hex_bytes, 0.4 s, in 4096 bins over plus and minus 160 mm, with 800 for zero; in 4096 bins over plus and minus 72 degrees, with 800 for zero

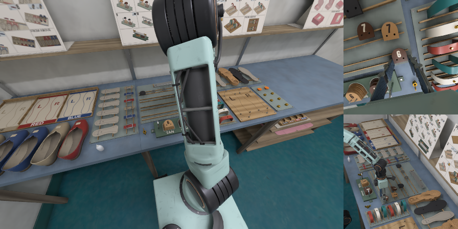R 157 522 499, 0 100 0, 97 0 25, 46. Base. Camera 552, 0 77 64, 100 0 0

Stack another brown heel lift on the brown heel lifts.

79F799694800800800BE5800800800
